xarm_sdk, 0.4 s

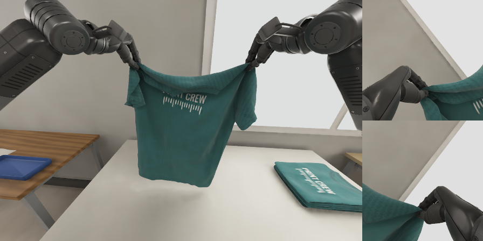R 560 -170 1454, 70 11 -71, 70 12 71, 0, tips 16 37 126, 21 50 126, 4 52 126, -12 47 122, -28 49 109. L 563 216 1453, 69 -14 -71, -70 12 -71, 0, tips 15 -38 125, 21 -52 126, 4 -54 126, -13 -47 122, -28 -49 109. Base. Head 5 24. Camera 88 16 1458, 90 8 -42, 9 -100 0
right.set_servo_cartesian([559.5, -170.3, 1454.0, 134.9, 0.1, 99.4])
right.set_gripper_position(0)
right.move_thumb(15.7, 37.1, 125.6)
right.move_index(21.4, 50.0, 125.6)
right.move_middle(3.7, 51.5, 126.2)
right.move_ring(-12.4, 47.0, 122.0)
right.move_little(-28.0, 49.2, 109.1)
left.set_servo_cartesian([562.7, 215.8, 1453.2, -135.1, -0.6, -100.5])
left.set_gripper_position(2)
left.move_thumb(15.0, -38.0, 125.4)
left.move_index(21.3, -52.3, 126.2)
left.move_middle(4.3, -54.2, 126.3)
left.move_ring(-12.9, -46.7, 121.8)
left.move_little(-28.0, -48.9, 108.7)
base.move(0.0, 0.0, 0.0)
head.move(4.9, 23.9)

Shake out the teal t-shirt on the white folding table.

right.set_servo_cartesian([565.1, -181.0, 1450.4, 135.0, -0.2, 99.4])
right.move_thumb(19.7, 74.9, 106.8)
right.move_index(18.5, 28.6, 115.5)
right.move_middle(4.8, 40.2, 120.4)
right.move_ring(-12.4, 47.5, 122.0)
right.move_little(-27.8, 49.9, 109.1)
left.set_servo_cartesian([568.0, 205.2, 1452.6, -135.3, -0.2, -100.6])
left.set_gripper_position(0)
left.move_thumb(19.3, -75.9, 105.9)
left.move_index(18.8, -29.9, 116.1)
left.move_middle(4.2, -42.7, 120.0)
left.move_ring(-12.8, -46.6, 121.8)
left.move_little(-27.9, -48.8, 108.7)
base.move(48.3, -72.3, -0.1)
head.move(4.9, 24.1)
